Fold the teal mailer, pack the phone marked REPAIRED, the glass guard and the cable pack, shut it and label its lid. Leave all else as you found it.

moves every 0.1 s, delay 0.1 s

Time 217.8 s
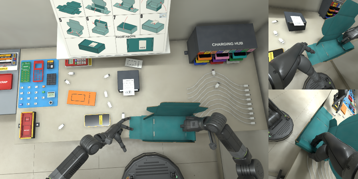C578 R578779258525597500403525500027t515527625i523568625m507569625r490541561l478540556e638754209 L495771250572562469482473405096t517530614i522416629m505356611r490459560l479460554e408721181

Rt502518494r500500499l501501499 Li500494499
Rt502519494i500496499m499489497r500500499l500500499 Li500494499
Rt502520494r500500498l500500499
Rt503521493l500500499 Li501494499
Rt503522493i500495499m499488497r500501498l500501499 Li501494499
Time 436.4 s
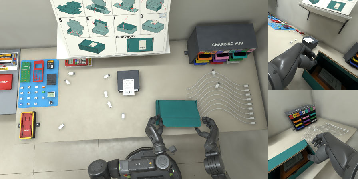C578 R586761262455570555577500563041t515519624i521578625m504574625r488574621l473576610e628763161 L534765270540550577583517446002t515462625i521443627m504449624r488450621l472449609e460756205

R551493507491477502500
R538494509496484503500
R517495505
hold
hold
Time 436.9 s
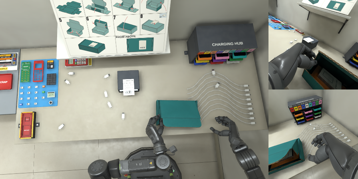C578 R603758262442576530557512581041t515519624i521575625m504575625r488576621l473578610e651744160 L535765270540550577583517446001t515462625i521443627m504449624r488450621l472449609e460756205

hold
hold
R499500501 Lt499489496
R498501501
hold
hold
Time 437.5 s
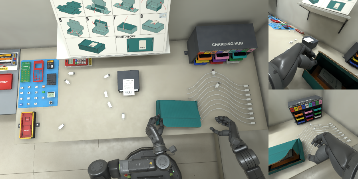C578 R603758262442576531558511581041t515518624i521575625m504575625r488576621l473578610e651744160 L534765270540550577583517446001t515462625i521443627m504449624r488450621l472449609e460756205

hold
R501489510501495494500t500497500i500503500m500503500r500503500l500503500 Lt499489497
R501479520502490489500t500491500i500508500m500509500r500509500l500506500
R500471528503486485500t500486500i500514500m500514500r500514500l500512499
R497471528503485483500t500483500i500517500m500517500r500516500l500515497
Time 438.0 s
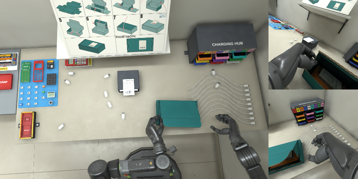C578 R603755266446579528553506584047t515516624i521578625m504578625r488579621l473581610e653741166 L534765270540550577583517446001t515463625i521443626m504449624r488450621l472449609e460756205

R493470526504484481500t500482500i500514500m500518500r500517500l500515495
R489470523505483480500t500484500i500514500m500518500r500514500l499514494
R484472520505482480500t500488499l500508496
R480474516505482480500i500506500r500506500l499507496
R469477510505482479500i500504499r500505500
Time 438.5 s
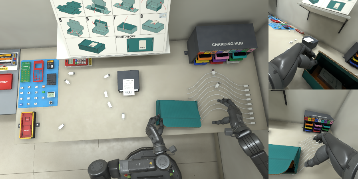C578 R601742277465591522528488595096t515491624i521602625m504604626r487602622l472601604e656732186 L534765270540550577583517446001t515462625i521443626m504449624r488450621l472449609e460756205

R458479504505481479500
R449483500505481478500
R448489499505482480500
R454495499503488486500
R462499500501494493500
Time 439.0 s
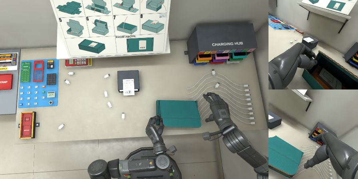C578 R583734279492597523492476597096t515488623i521606624m504606625r487607622l472602604e647731206 L534765270540550577583517446001t515463625i521443626m504449624r488450621l472449609e460756205

R469501501
R471503502
R473505502
R475506501 L499502500
R483508497
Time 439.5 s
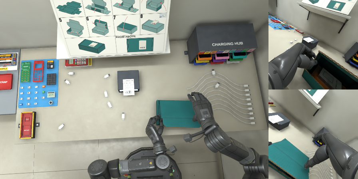C578 R568735280497597524485476596096t515488623i521606624m504606625r487607622l472602604e635734216 L534765270540550577583517446001t515463625i521443626m504449624r488450621l472449609e460756205

R491509494
R496510491
R497511491
R496511491499499500500
R497510492
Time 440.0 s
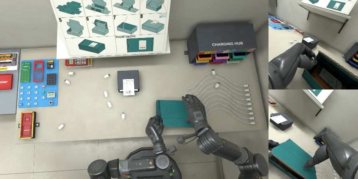C578 R563740277496597524485476596096t515488623i521606624m504606625r487607622l472602604e632737216 L534765270540550577583517446001t515463625i521444626m504449624r488450621l472449609e460756205

R498506494
Lt500489496
Rt501499500
hold
Rt501498500
Lt500494498i500505498
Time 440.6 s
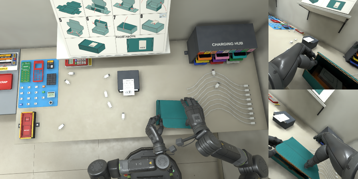C578 R562743275496597522484477596096t515489623i521606624m504606625r487607622l472602604e632738214 L534766270540551576582517446001t515463625i521444626m504449624r488450621l472449609e460756205

Rt501498499 Lt499500500i500499500
Lt500501500m500499500r500499500l500499500
Lt500501500i500498500m500498500r500498500l500498500
Rt501498500 Lt500502500i500498500m500497500r500497500l500497500
Lt500503500i500497500m500496500r500496500l500496500
Lt500508500i500491500m500490501r500493499l499489500
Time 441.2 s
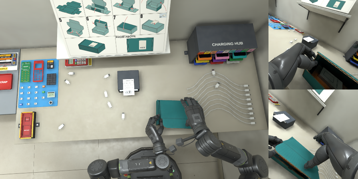C578 R562743275496597522484477596096t515488623i521606624m504606625r487607622l472602604e632738214 L534766270540551576582517445006t515465625i521441626m504447624r488448621l472447609e460756205

Lt500511500i500488499m500488501r500488500l500484500
Rt501499499 Lt500515499i500486499m500484501r500484501l500479500
Lt500510499m500486500
Lr500489501l501491500
Lm500495500r500492500
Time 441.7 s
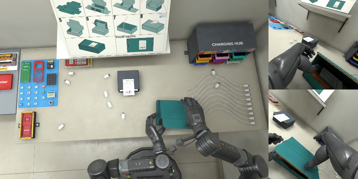C578 R562743275496597522484477596096t515487622i521606624m504606625r487607622l472602603e632738214 L534766270540551576582517445039t515480624i521426625m504428625r488431622l472424609e460756205

Rt501500500
Rt501502500
Rt501503501
Rt501504501
hold
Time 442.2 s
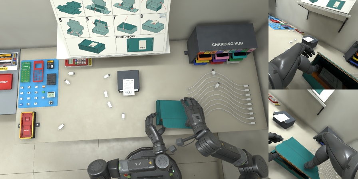C578 R562743275496597522484477596096t516489623i521606624m504606625r487607622l472602603e632738214 L534766270540551576582517445041t515481624i521425625m504425625r487424622l473423609e460756205

hold
Rt499499500 L499497496499502500500
Rt499498500 L499493491497506501500
Rt499497499 L497489484494508501500
Rt499498499 L495485477492507501500
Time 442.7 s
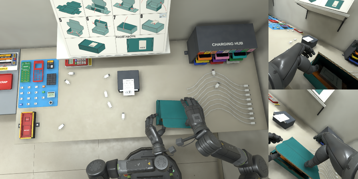C578 R562743275496597523485477596096t516492624i521606624m504606625r487607622l472603603e632738214 L534765268543553573579516441041t515481624i521425625m504425625r487424622l473423609e459755205

L487485476490509501500e477493499
L476486481488514502500e459484499
Rt499500500 L461489493485519503500e436470497
Rt500501500 L448491505481522503500e423455492
L453492510484519501500e434455491
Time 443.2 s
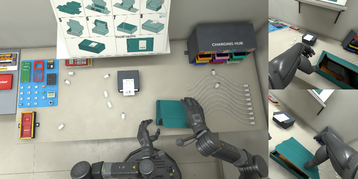C578 R562743275496597523485477596096t515491623i521606624m504606625r487607622l472603603e632738214 L524760260554567550564505423042t515481624i521425625m504425625r487424622l473423609e443750204

Rt500498501 L472494507490511500500e461470494
Rt500496500 L492498501
hold
R501500499t500495499
Rt500495498
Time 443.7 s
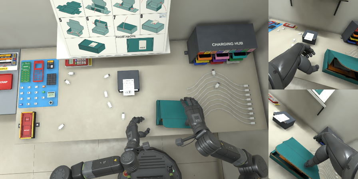C578 R562742275496597523485477596096t516491624i521606624m504606625r487607622l472603603e632738214 L515758262560573533553495415042t515481624i521425625m504425625r487424622l473423609e426738201

L500499499
Rt499496498
Rt500497499
Rt500499500
hold
Rt500501500
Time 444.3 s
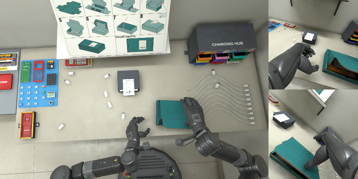C578 R562743275496597522485477596096t515488623i521606624m504606625r487607622l472603603e632738214 L515758262560573534553495415042t515481624i521425625m504425625r487424622l473423609e426738201

hold
hold
Rt501500500
Rt501502500
hold
hold
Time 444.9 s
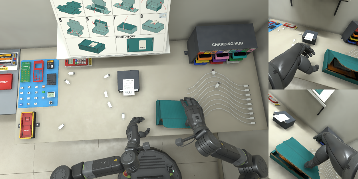C578 R562743275496597522484477596096t515491623i521606624m504606625r487607622l472604603e632738214 L515758261560573534553495416042t515481624i521425625m504425625r487424622l473423609e426738201

Rt500497501
hold
Rt500496499
hold
hold
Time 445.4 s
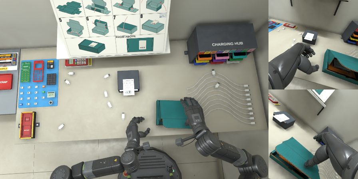C578 R562743275496597523485477596096t516491624i521606624m504606625r487607622l472604603e632738214 L515758262560573534553495416042t515481624i521425625m504425625r487424622l473423609e426738201

Rt500498499
hold
Rt500499500
Rt500501501
hold
Rt500501500
hold
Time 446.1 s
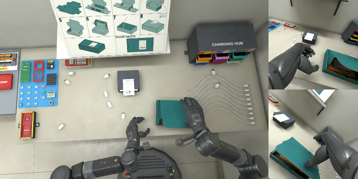C578 R562743275496597522485477596096t516492624i521606624m504606625r487607622l472604603e632738214 L515758261560573534553495416042t515481624i521425625m504425625r487424622l473423609e426738201

hold
Rt500496500
hold
Rt500495499
Rt499495498
R500500498500501500500 L500499501501502501500t500504500i500497500m500496500r500497500l500496500
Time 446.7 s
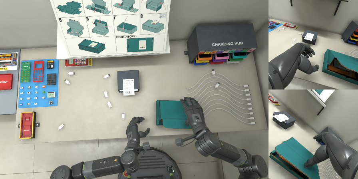C578 R562743275496597523485477596096t516491624i521606624m504606625r487607622l472604603e632738214 L515758262560573534553495416042t515481624i521425625m504425625r487424622l473423609e426738201

R499502496t501495498 L499500505502510504500t500509500i500491500m500490500r500491500l501493500
R497506494499501500500t502496498 L498501509502518508500t500515500i500486500m500485500r500486500l500488500
R496512491498501500500 L497501513502524511500t500517500i500483500m500483500r500483500l500487498
R496517490497501499500t501498499 L498501514502526512500t500513500l500490498
R497522489496500499500t501501500 L498501516503528513500i500493500r500493500l500493497e487470509
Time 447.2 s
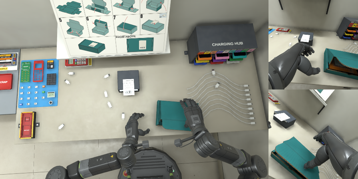C578 R561745274497598521486479597096t516487622i521606624m504606625r487607622l472604603e632740213 L514759264559578523536501407069t515495624i521411626m504411625r487411622l473410609e422732202

R497524489496500499500t498503501 L498501516503530513500e490467512
R497524490496500500500t501504501 L498502517504532514500e494466516
R497524492496500500500t502504501 L498502517504533515500
R497524494497500500500t503504501 L499502518504534516500
R497522495497500499500t501503501e501504493 L499501518504534516500
